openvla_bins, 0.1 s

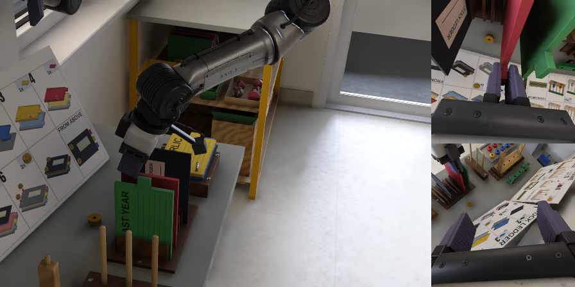R -379 -250 1104, 24 90 -36, -70 -10 -71, 94. L -157 41 1104, -40 75 52, -19 49 -85, 10. Base. Camera 794, 7 -86 -51

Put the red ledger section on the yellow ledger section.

128 128 128 128 128 128 255 128 128 128 128 128 128 0 128 128 128
